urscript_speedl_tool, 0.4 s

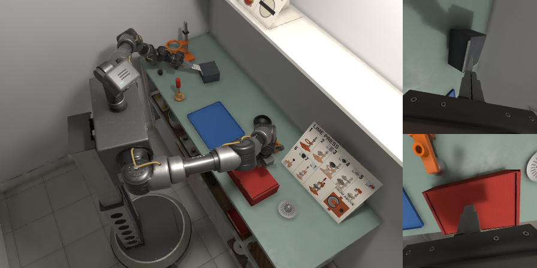R 288 1383 799, -3 100 6, 50 7 -86, 0. L -67 1403 1541, 87 49 5, 48 -87 13, 0. Base. Camera 1531, 0 81 58, 100 0 0

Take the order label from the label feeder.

speedl(in_tool([0.000, 0.000, 0.000, 0.00, 0.00, 0.00]), a=5) # right
rq_move(255) # right
speedl(in_tool([-0.006, 0.005, 0.000, 0.00, 0.00, 0.00]), a=5) # left
rq_move(255) # left
set_base([0.000, 0.000, 0.000])
